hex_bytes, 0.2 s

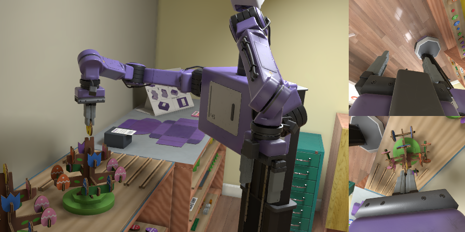R -273 450 1451, -1 100 1, -89 0 -46, 5. L 218 411 897, 0 100 0, -44 0 90, 94. Base. Camera 1560, 2 27 96, 100 -6 0

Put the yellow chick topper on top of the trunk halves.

7F97F6842800800800FFF800800800800800800000800800800
